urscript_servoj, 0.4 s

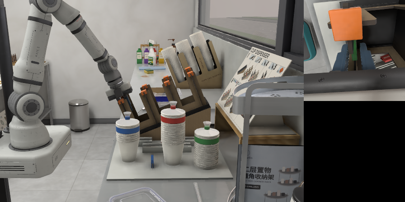R joints -40 11 132 -32 23 -25, 419 240 132, 36 3 -93, 93 4 36, 20. Torso joints 556. Camera 602 -1214 573, -5 96 -26, 100 5 -1
servoj([-0.6958, 0.1849, 2.3093, -0.5605, 0.3997, -0.4280])
rq_move(208)
set_torso([0.556])

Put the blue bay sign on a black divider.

servoj([-0.7029, 0.1583, 2.3098, -0.5352, 0.4241, -0.4496])
